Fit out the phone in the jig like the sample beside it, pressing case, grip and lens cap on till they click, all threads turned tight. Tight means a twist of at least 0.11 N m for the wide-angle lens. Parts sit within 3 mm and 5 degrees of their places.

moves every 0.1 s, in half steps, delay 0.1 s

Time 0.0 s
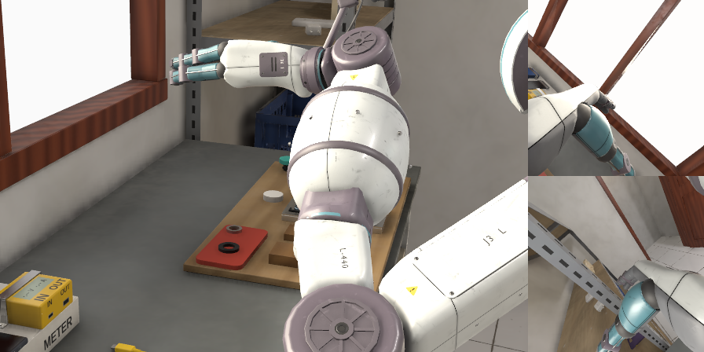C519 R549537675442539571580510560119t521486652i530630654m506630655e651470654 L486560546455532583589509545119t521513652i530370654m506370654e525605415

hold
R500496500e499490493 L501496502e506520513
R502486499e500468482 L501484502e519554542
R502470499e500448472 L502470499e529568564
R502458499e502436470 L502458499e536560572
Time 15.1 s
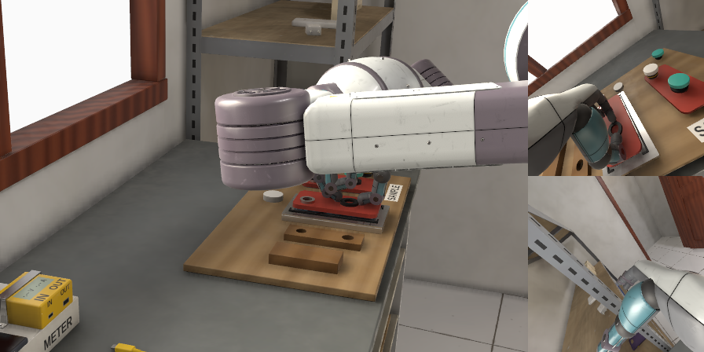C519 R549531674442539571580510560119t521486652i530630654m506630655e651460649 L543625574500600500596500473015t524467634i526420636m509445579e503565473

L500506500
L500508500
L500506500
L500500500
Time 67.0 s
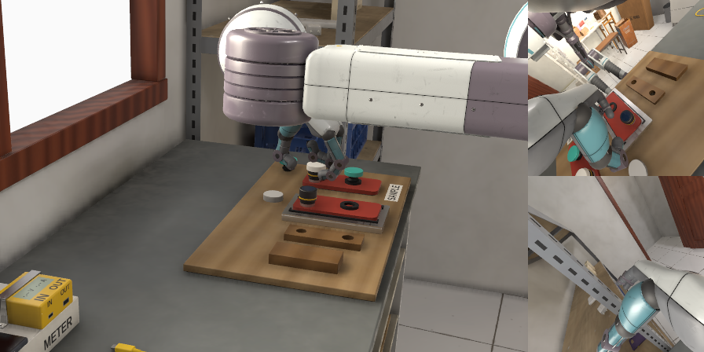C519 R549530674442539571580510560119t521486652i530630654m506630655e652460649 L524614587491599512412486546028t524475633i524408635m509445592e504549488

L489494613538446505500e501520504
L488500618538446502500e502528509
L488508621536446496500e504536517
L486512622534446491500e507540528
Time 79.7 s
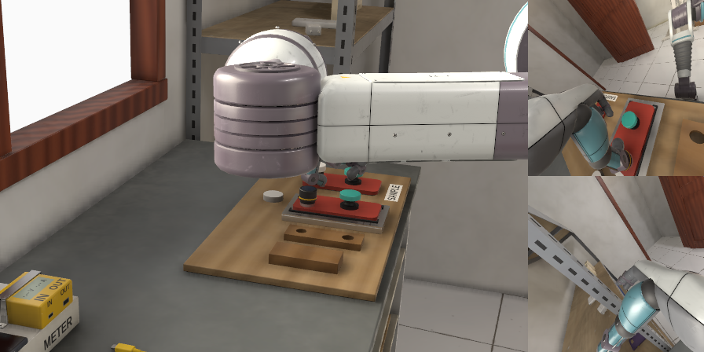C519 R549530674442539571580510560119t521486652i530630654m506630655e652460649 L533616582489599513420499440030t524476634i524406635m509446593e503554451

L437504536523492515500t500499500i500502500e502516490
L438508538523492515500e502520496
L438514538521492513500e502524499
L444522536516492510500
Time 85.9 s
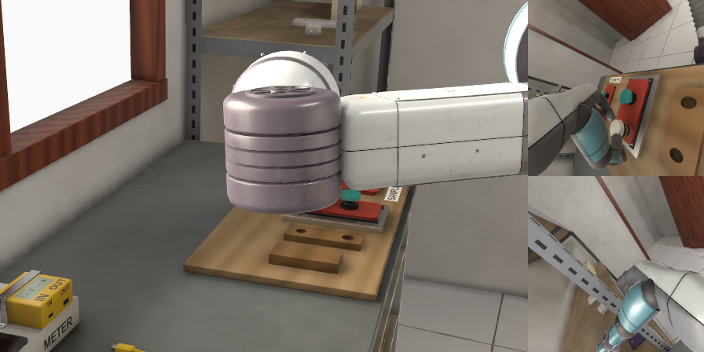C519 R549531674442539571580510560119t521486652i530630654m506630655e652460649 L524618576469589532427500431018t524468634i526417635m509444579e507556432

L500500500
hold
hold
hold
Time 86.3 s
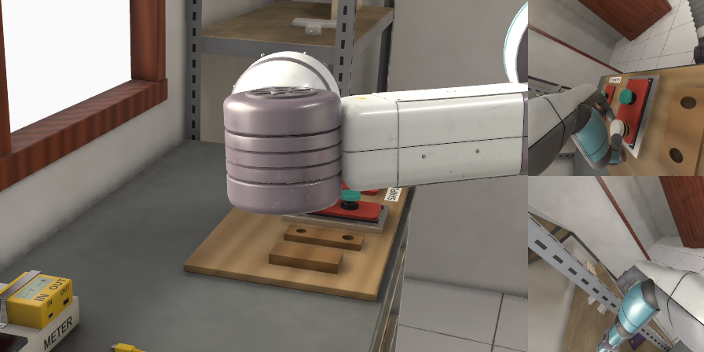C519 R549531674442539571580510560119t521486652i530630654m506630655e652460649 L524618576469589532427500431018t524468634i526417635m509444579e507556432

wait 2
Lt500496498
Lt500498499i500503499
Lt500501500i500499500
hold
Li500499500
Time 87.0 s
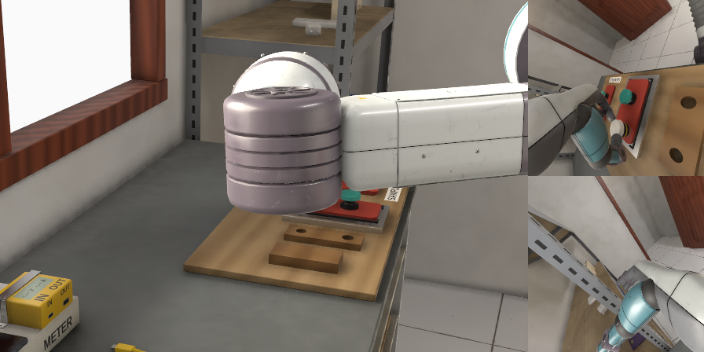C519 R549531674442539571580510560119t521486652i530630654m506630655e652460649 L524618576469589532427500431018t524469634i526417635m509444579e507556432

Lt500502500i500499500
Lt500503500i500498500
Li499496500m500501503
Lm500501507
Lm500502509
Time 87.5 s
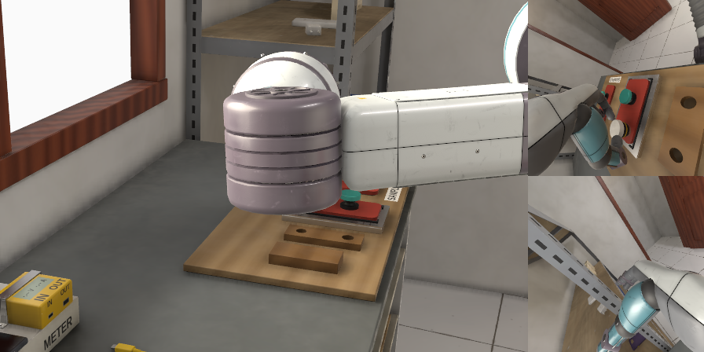C519 R549531674442539571580510560119t521486652i530630654m506630655e652460649 L524618576469589532427500431023t524472633i525413635m509445581e507556432

Lm500500509
L500496500497500497500
L498492501493500495500m500499504
L497490503487500487500
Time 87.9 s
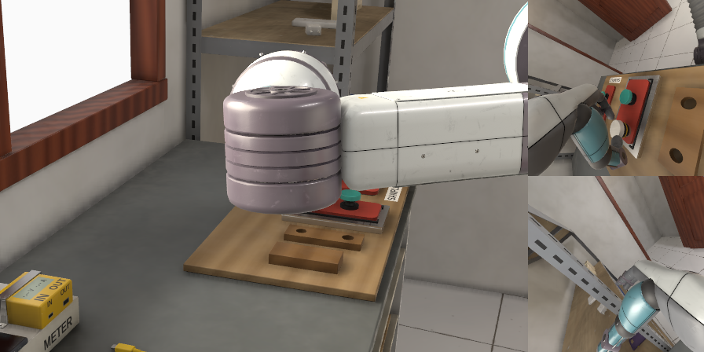C519 R549531674442539571580510560119t521486652i530630654m506630655e652460649 L524617576471591531427500431024t524472634i525412635m509445592e507555433

L497490503478500479500
L500492503480500482500
L500494503490500490500
hold
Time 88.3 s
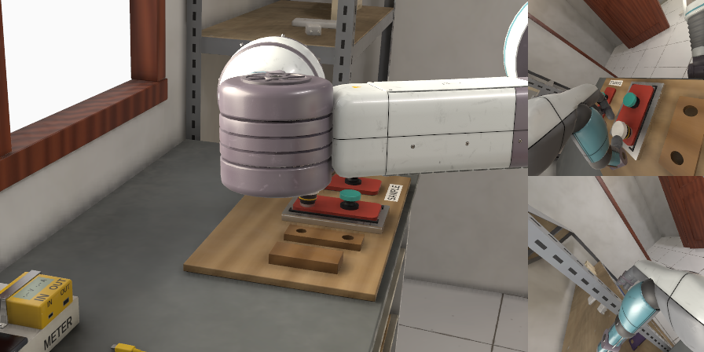C519 R549531675442539571580510560119t521486652i530630654m506630655e652460649 L524616577480596520427500431024t524472634i525412635m509445593e506554438

hold
L500500500495500497500t500499500i500501500
L500502503490500490500t500495500i500504500
L498502504486500486500i501505500
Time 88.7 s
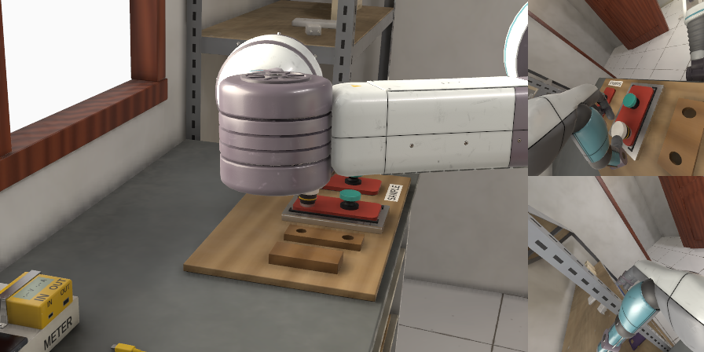C519 R549530674442539571580510560119t521486652i530630654m506630655e652460649 L524616576483597518427499431023t524472634i525412635m509445593e505554440

L497502503486500486500t500496500i501505500e494494528
L497500503486500486500i501505500
L497500503486500486500i500505500
L497500503484500487500t500498500i500505500
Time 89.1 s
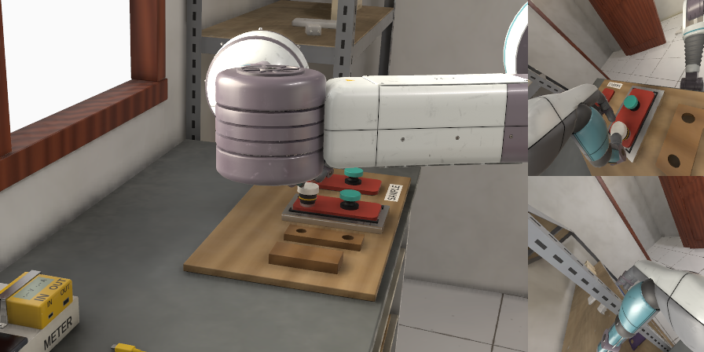C519 R549531674442539571580510560119t521486652i530630654m506630655e652460649 L525616576493599508427500432015t524467634i526419635m509445593e504553445

L497500503485500489500t500497500i500505500
L500504503t500496500i501505500
L500506500t500496500i501505500
L500508500500500500500t500496500i501505500
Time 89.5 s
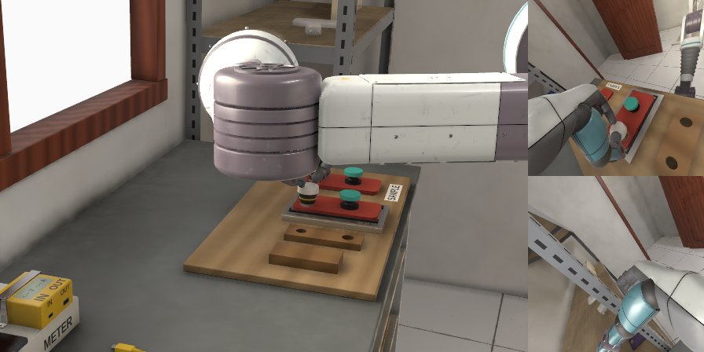C519 R549531675442539571580510560119t521486652i530630654m506630655e652460649 L524617577500600500427500432008t524463634i527425635m509445593e503554450

L499510498i500505500
L500514500t500496499i500505500
L499516498t500496500i500504501
L499520498t500496500i500504501
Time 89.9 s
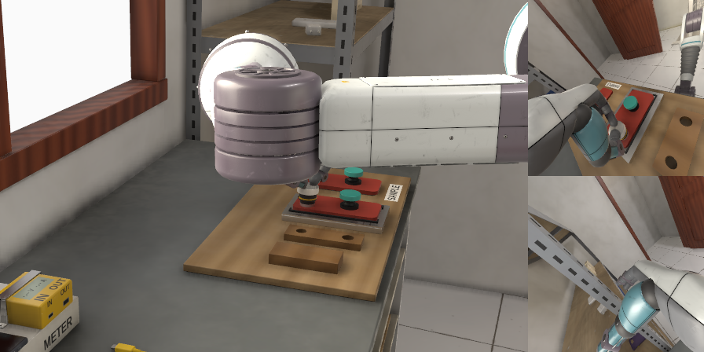C519 R549530674442539571580510560119t521486652i530630654m506630655e652460649 L524618576500600500427500432000t524458633i528433634m509445593e503555450

L499522498t500497501
L497524497t500496500
L495526497t500496500
Lt500496501
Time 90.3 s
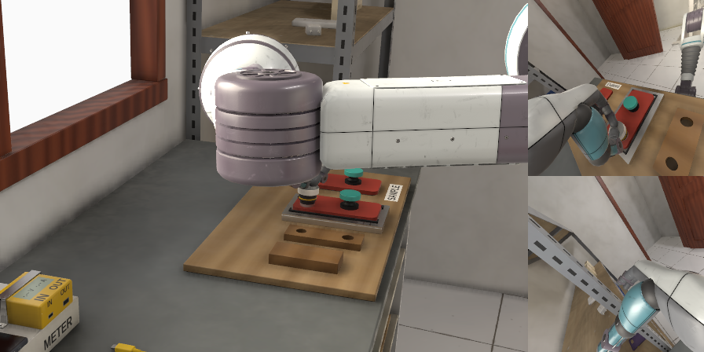C519 R550530674442539571580510560119t521486652i530630654m506630655e652460649 L525618577500600500427500431000t524455633i528434634m509445593e503555450

Lt500496501
hold
Lt501496501
L496524498t500502501i499495502
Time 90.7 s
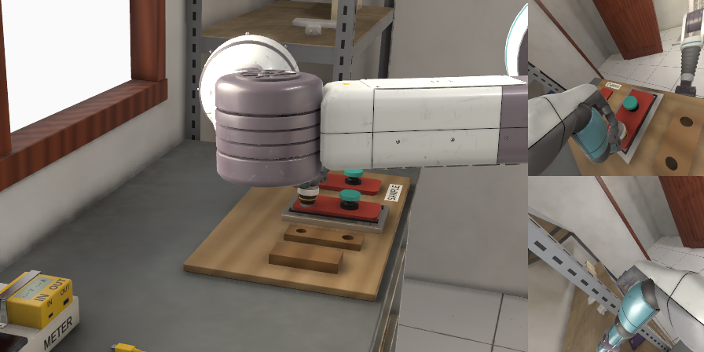C519 R550530674442539571580510560119t521486652i530630654m506630655e652460649 L525618577500600500427500431000t524452633i528434634m509445593e503556450

L499516498t501507501i499490502e500498500
L502502499t501513501i498485502e500492497
L506482498504500502500t501519503i497480502e501486489
L509460492509500508500t501520502i497479501e504476476
L521436478518500516500t500511500i498487500e509462448
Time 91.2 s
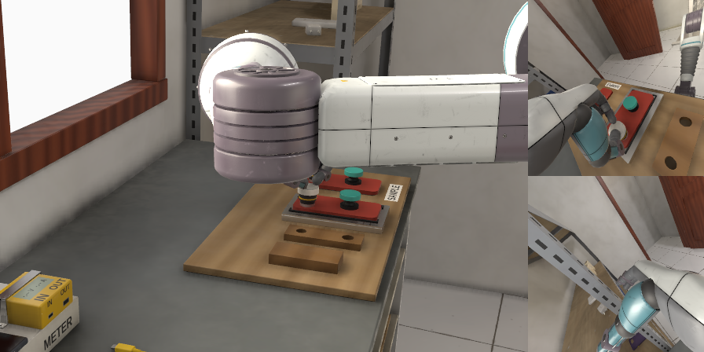C519 R549531674442539571580510560119t521486652i530630654m506630655e652460649 L525617576500600501427501431011t525463634i526420635m509445593e503554449

L535420461526500522500t499506499e518452421
L547424446529500526500t499504501i500498502e524462397
L548430442529500526500e530466395
L542446450525500521500t500502501i500500501e530476411
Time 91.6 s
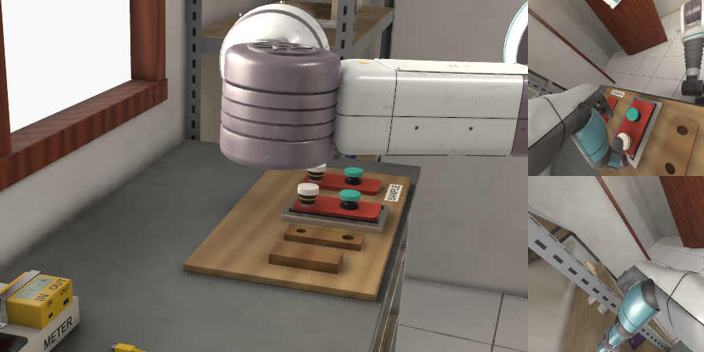C519 R549531674441539571579510560119t521486652i530630654m506630655e652460649 L530602570485597517427500431030t524476634i524407636m509445593e507545435

L529460466518500516500e525480438
L516482485
L505494496
hold
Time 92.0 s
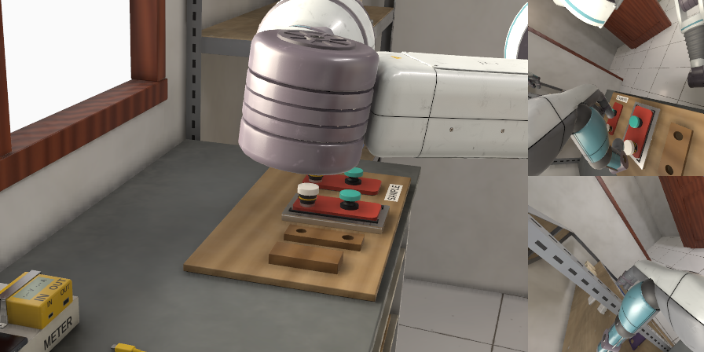C519 R549530674442539571580510560119t521486652i530630654m506630655e652460649 L537593563473592529427501431031t524477635i524406637m509445593e512541421

hold
hold
hold
hold
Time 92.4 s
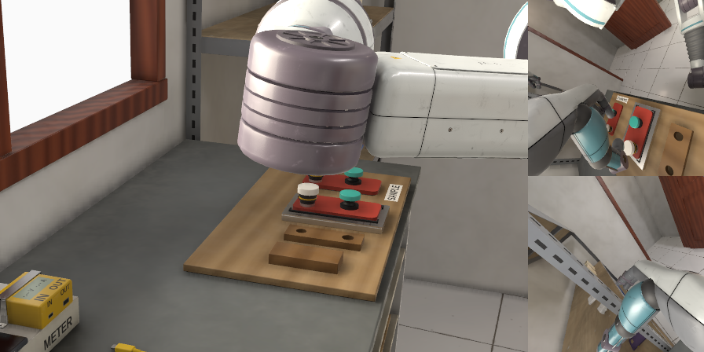C519 R549531674442539571580510560119t521486652i530630654m506630655e652460649 L537593563474592529427501431031t524477635i524406637m509445593e512541421

hold
hold
hold
hold
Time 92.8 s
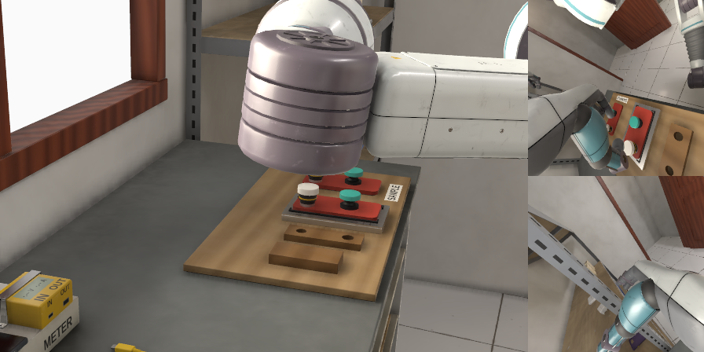C519 R549531674442539571580510560119t521486652i530630654m506630655e652460649 L537593563474592529427501431031t524477635i524406637m509445593e512541421

hold
hold
hold
hold
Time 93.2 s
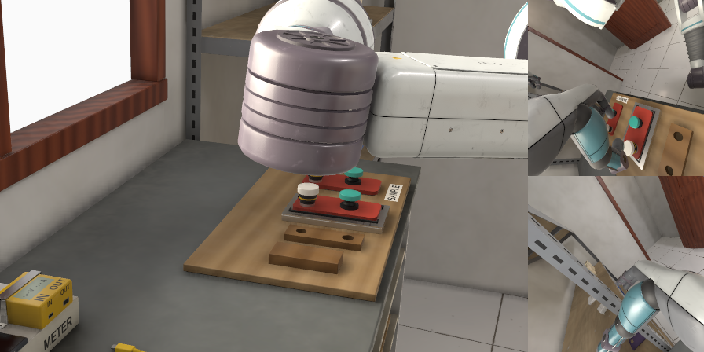C519 R549531674442539571580510560119t521486652i530630654m506630655e652460649 L537593563474592529427501431031t524477635i524406637m509445593e512541421

done
